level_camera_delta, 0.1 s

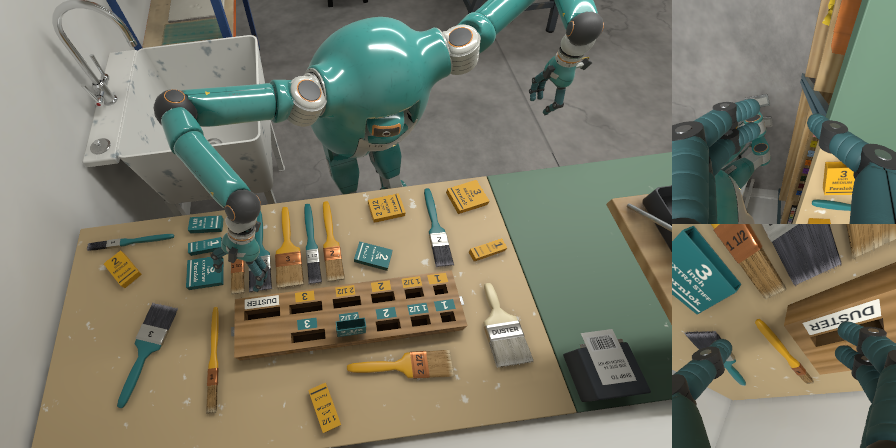R -287 886 336, -26 92 -30, 93 15 -34, 92, tips 0 -55 145, 12 54 146, -12 54 147. L 562 834 835, 0 100 1, 22 1 -98, 41, tips 0 29 146, 12 -29 147, -12 -29 147. Base. Camera 1010, -4 88 47, 100 5 0

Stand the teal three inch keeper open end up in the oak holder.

R464505517503547486501t500500500i500500500m500500500 L500500500500500500501t500500500i500500500m500500500 B500500500
